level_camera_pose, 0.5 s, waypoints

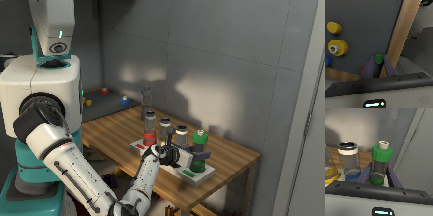R 168 600 1023, 68 31 66, 70 0 -72, 50. L -573 670 1616, 1 100 0, -37 0 -93, 33. Camera 1547, 1 38 92, 100 -4 0
R542650506568531566570500428050 L357667654501600500463500407033

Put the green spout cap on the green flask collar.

R542650506568530566570500428038 L372654642501600500462500407021
